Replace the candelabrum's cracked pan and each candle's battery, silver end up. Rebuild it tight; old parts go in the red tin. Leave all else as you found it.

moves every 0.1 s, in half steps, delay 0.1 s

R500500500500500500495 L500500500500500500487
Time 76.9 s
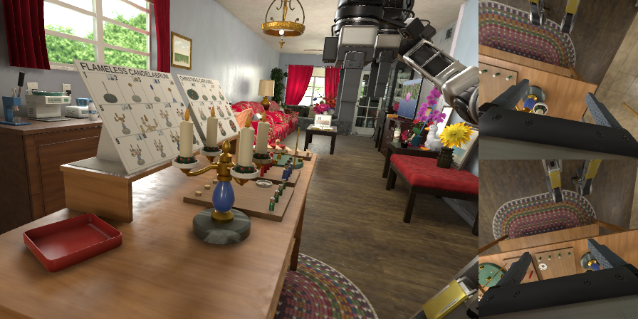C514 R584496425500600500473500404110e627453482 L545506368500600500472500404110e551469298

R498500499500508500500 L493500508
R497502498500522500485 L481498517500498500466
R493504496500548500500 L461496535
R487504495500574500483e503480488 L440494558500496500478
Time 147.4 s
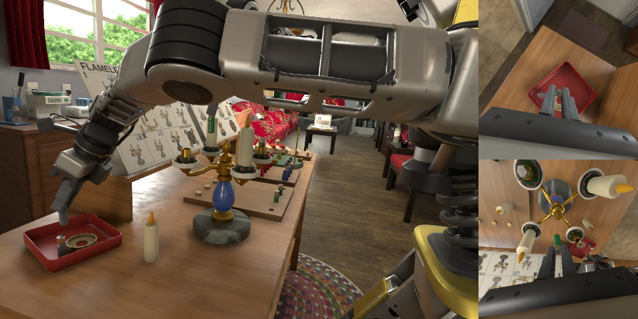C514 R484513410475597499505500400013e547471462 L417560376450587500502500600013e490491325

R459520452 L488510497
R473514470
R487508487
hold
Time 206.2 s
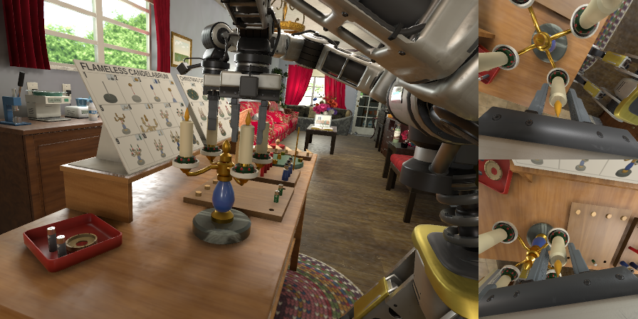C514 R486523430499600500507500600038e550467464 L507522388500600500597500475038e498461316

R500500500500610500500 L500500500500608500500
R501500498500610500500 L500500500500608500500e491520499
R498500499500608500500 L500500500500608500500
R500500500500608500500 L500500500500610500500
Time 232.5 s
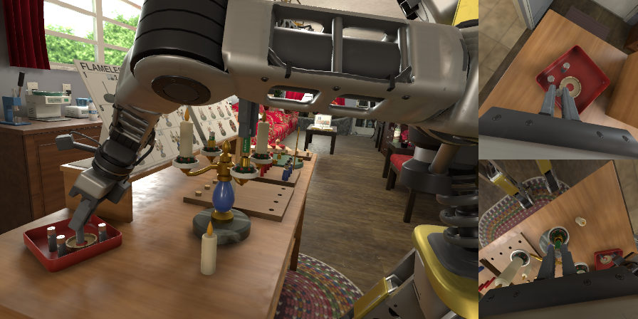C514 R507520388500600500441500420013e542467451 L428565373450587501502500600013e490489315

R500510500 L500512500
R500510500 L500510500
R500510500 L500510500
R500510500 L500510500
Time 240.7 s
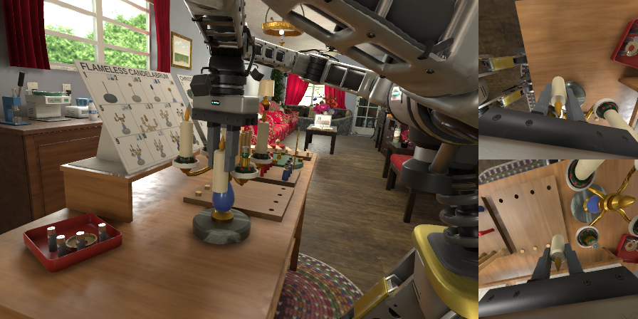C514 R494521445500600500469500405027e559477478 L496530373500600500418500557027e496469301

R471434443500494500500 L518406525500488500500
R468460437500494500500 L523414532500486500500
R473490451 L533442545500484500500
R484508472e486492477 L540474554500486500500
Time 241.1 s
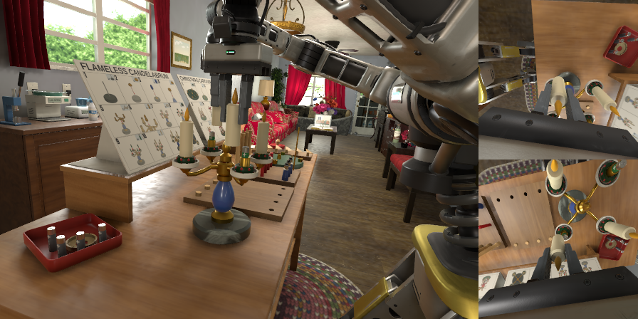C514 R487508433500600500473500404027e550470467 L501510380500600500412500548027e499459306

R493512489e495498492 L533498545500490500500
R498504496 L520508528
R499502497500498500500 L509508512502498501500
hold
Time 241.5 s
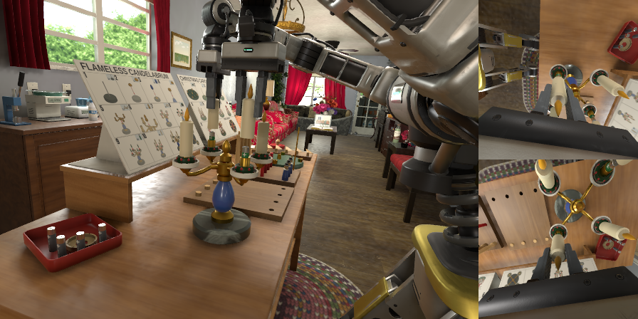C514 R486510430500600500473500404027e548470464 L507510388500600500410500543027e500456316

L500500500500500500500
hold
hold
hold
hold
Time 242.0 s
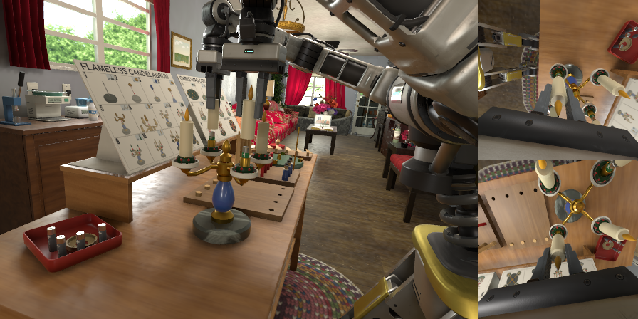C514 R486510430500600500474500403027e548470464 L507510388500600500410500543027e500456316

R500502500 L501502498
R500506500 L499504497
R500510500 L497506498
R500510500 L498508499
R500510500 L500510500
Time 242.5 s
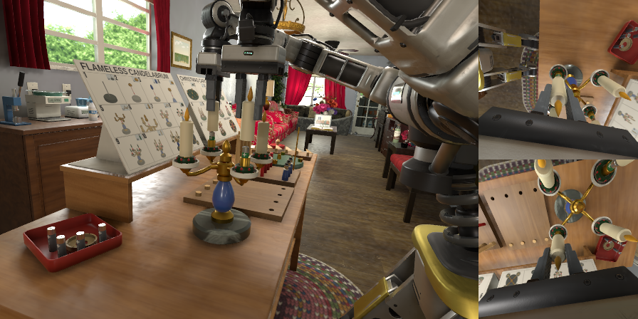C514 R486512430500600500474500403027e548471464 L507511388500600500410500543027e500456316

R502510501 L500512500
R499510502 L500512500
R499510502 L500512500
R500512500 L500510500
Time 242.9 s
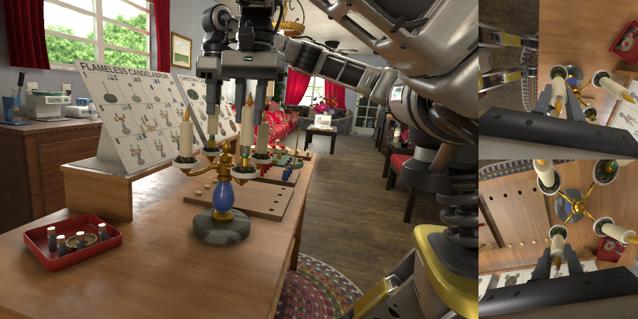C514 R486514430500600500474500403027e548472465 L507514388500600500410500543027e500457316

R500512500 L500510500
R500510500 L500510500
R500510500 L498510499
R500510500 L500510500
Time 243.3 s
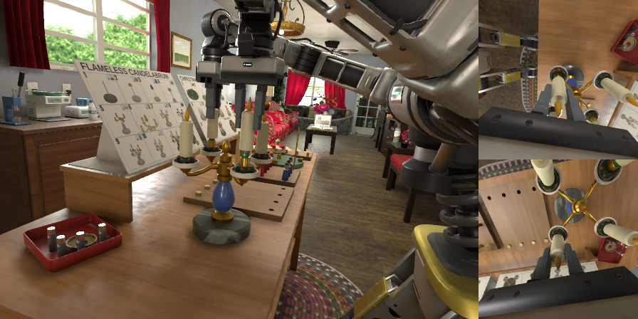C514 R486516430500600500474500403027e548473465 L507516388500600500410500543027e499458316

R500510500 L500510500
R500510500 L500510500
R500512500 L500512500
L500512500
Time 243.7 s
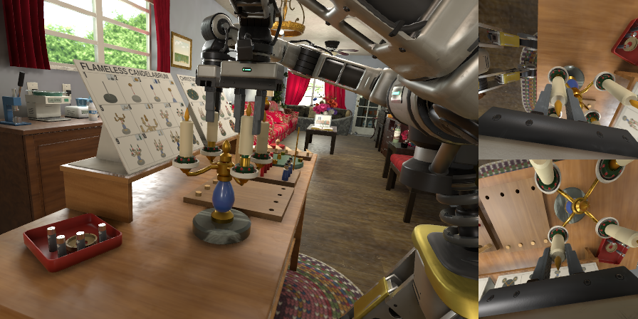C514 R486518430500600500474500403027e548474466 L507518388500600500410500543027e499459316

R500504500 L500510500
L501510498
L500510500
L500510500
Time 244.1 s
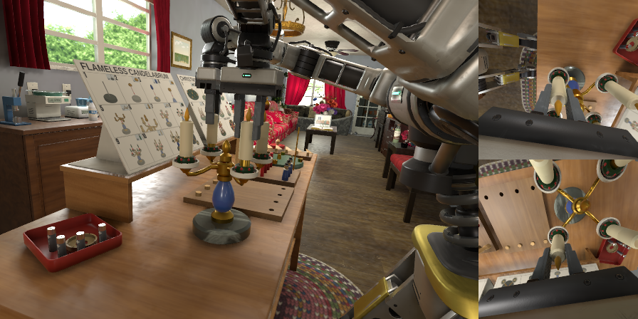C514 R486519430500600500474500403027e548475466 L507520387500600500410500543027e498460316

L500510500
L500508500
hold
hold
R502502501500546500500 L500506500500546500500
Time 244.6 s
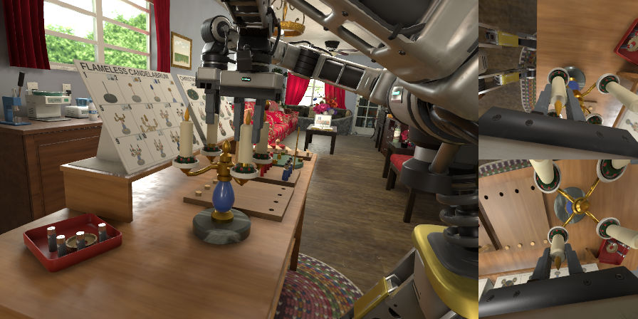C514 R486519430500600500474500403027e548474466 L507522388500600500410500543027e498460316

R502502501500594500500 L500506500500592500500e491518499
R500502500499608497500 L500506500500608500500
R500500500498608499500 L500506500500610500500
R500500500498608499500e504486498 L500506500500610500500
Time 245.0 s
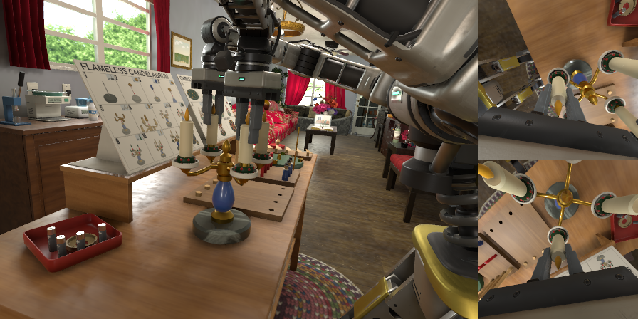C514 R486520430500600500434500424027e548473466 L507522388500600500436500577027e496463316

R500500500498608499500 L500506500500610500500
R500500500498610499500 L500506500500610500500
R500500500498610499500 L500506500500610500500
R500500500498608499500 L500506500500610500500
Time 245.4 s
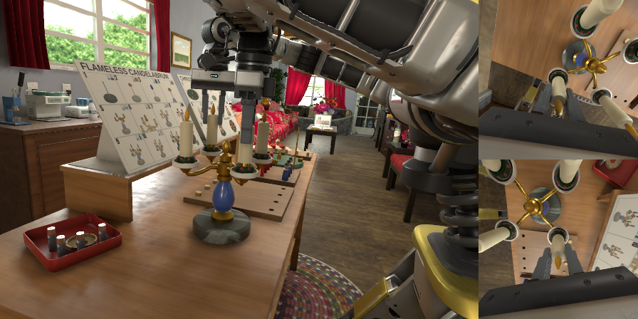C514 R486520431500600500400500508027e549471465 L507522388500600500524500597027e494469317

R500500500498608499500 L500506500500612500500e495516501
R500500500498608499500 L500506500500612500500
R498500499498608499500e506482494 L500506500498610499500
R498500499498610499500 L500504500498610499500
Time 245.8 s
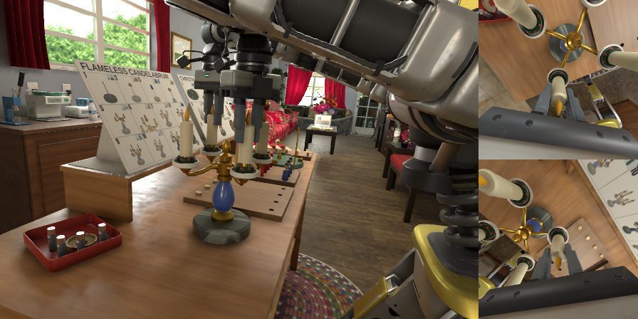C514 R486520430500600500438500579027e549469465 L507522387500600500588500547027e493473317

R498500499498610499500 L500506500500610500500
R500500500498608499500 L500506500500610500500
R499500502500608500500 L500504500500610500500
R499500502500610500500 L502504501499612502500
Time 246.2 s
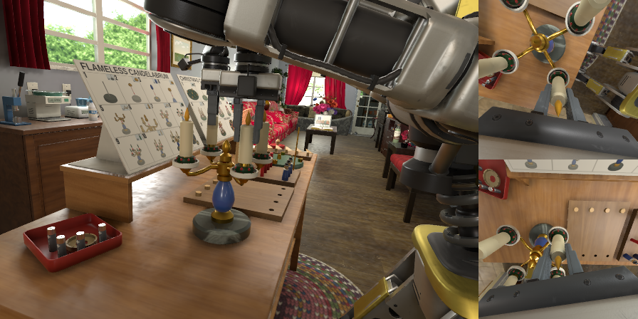C514 R486520430500600500506500600027e550465463 L507522387500600500597500477027e492477317

R499500502500610500500 L502504501499612502500e497514505
R499500502500608500500 L500504500500610500500
R499500502500608500500 L500504500499610502500
R499500502500608500500e505476487 L500504500499610502500
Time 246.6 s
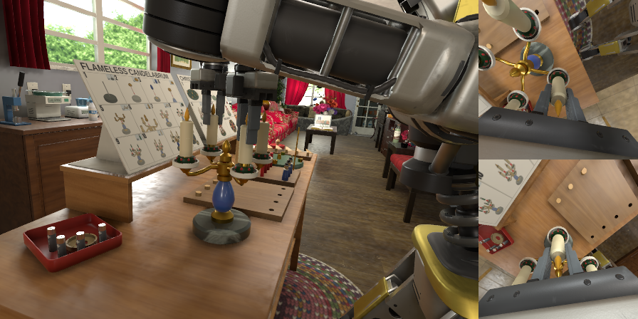C514 R486520430500600500578500562027e551462462 L507522388500600500548500412027e491481318

R499500502500608500500 L500504500500610500500e500502500
R499500502500610500500 L501504498500610500500e502488497
R499500502500602500500 L501504498499604502500
R499498502500562500500 L501504498499566502500
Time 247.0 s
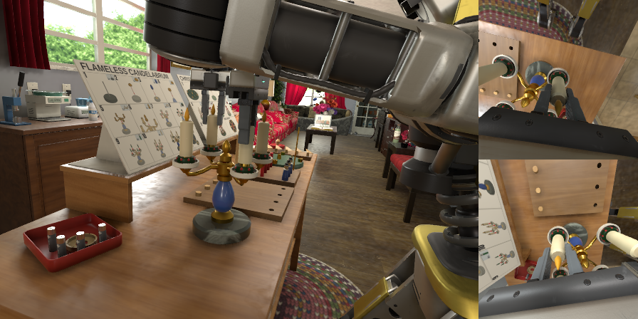C514 R486520430500600500597500474027e551457459 L507522388500600500459500409027e491481318

R501498503500522500500
hold
hold
L500500500500500500500
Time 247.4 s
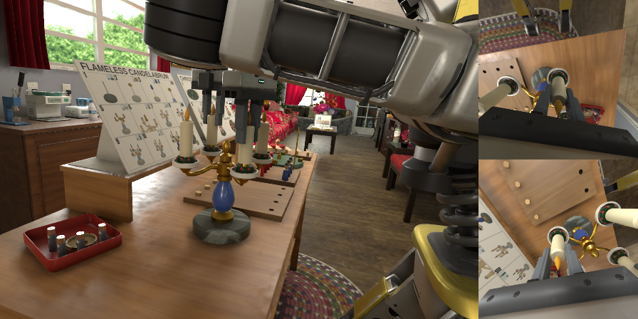C514 R486520430500600500585500448027e552456458 L507522388500600500435500424027e491482319

hold
hold
hold
R501498503500498500512 L500500500500500500511
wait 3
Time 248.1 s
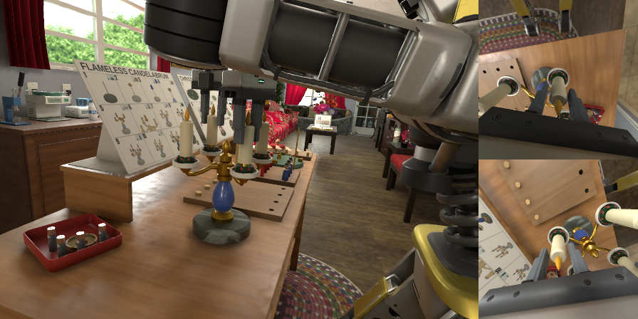C514 R486520431500600500586500448039e552456458 L507522388500600500435500424038e491482319

R499500497500498500500 L500500500500498500500
R501502498500462500500 L500502500500464500500
R500502500500418500500 L501504498500420500500
R499500502500396500500 L501502498500396500500
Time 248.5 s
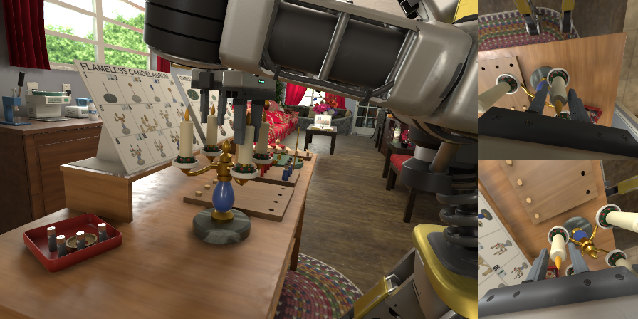C514 R486520430500600500588500452039e552456459 L507523388500600500438500422038e491481319

R500500500502392501500 L500500500500392500500
R501502498502392501500 L500500500500392500500
R500500500500392500500 L500500500500390500500e505478496
R499500502500392500500 L500500500500390500500
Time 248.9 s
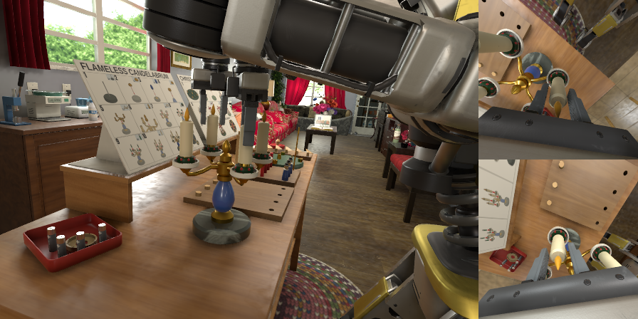C514 R486520430500600500593500537039e551461461 L507523387500600500520500402038e491479318

R500500500500392500500 L500500500500392500500
R501502498500390500500e497512505 L500500500502392501500
R500500500500390500500 L500500500500392500500
R500500500500392500500 L500500500500392500500
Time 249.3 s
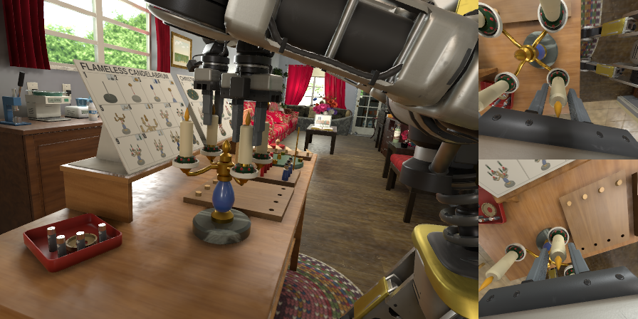C514 R486520430500600500535500594039e550464463 L507523387500600500586500449038e492475317

R500500500500392500500 L500500500500390500500
R500500500500392500500 L500500500500390500500e508476498
R500500500500392500500 L500500500500392500500
R500500500499392502500 L500500500500392500500
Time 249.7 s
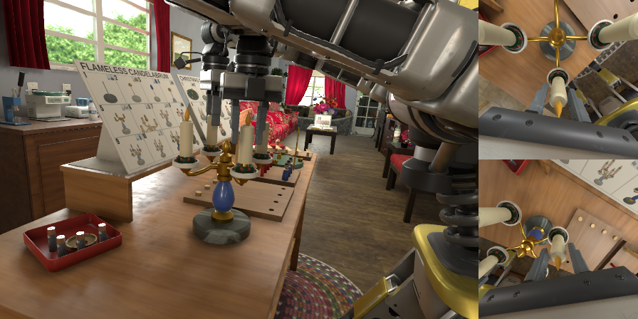C514 R486520430500600500454500589039e549468464 L507523387500600500595500530038e493471317

R500500500499390502500e500506504 L500500500500392500500
R500500500500390500500 L500500500500392500500
R500500500500392500500 L500500500499392502500
R500502500500392500500 L500500500500390500500
